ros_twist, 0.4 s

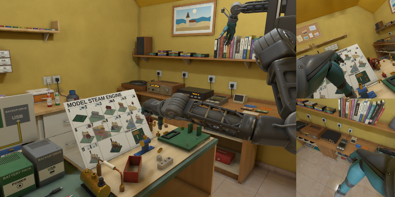R 493 -417 560, 36 33 -87, 4 -94 -34, 96, tips 15 -12 123, 21 106 124, 4 106 125, -13 107 122. L 428 448 208, 49 -31 -81, -85 1 -52, 72, tips 15 12 123, 16 -105 124, 6 -44 74, -10 -40 66. Base. Camera -122 1103 503, 64 -73 -24, -75 -66 1

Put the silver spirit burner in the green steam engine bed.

right_twist: {linear: {x: 0.000, y: 0.000, z: 0.000}, angular: {x: 0.00, y: 0.00, z: 0.00}}
right_gripper: {position: 0.096}
right_thumb: {thumb_x: 0.000, thumb_y: 0.000, thumb_z: 0.000}
right_index: {index_x: 0.000, index_y: 0.000, index_z: 0.000}
right_middle: {middle_x: 0.000, middle_y: 0.000, middle_z: 0.000}
right_ring: {ring_x: 0.000, ring_y: 0.000, ring_z: 0.000}
left_twist: {linear: {x: -0.101, y: 0.012, z: -0.095}, angular: {x: -0.37, y: 0.59, z: -0.11}}
left_gripper: {position: 0.072}
left_thumb: {thumb_x: 0.000, thumb_y: 0.000, thumb_z: 0.000}
left_index: {index_x: 0.000, index_y: 0.000, index_z: 0.000}
left_middle: {middle_x: 0.000, middle_y: 0.000, middle_z: 0.000}
left_ring: {ring_x: 0.000, ring_y: 0.000, ring_z: 0.000}
cmd_vel: {linear: {x: 0.000, y: 0.000}, angular: {z: 0.000}}
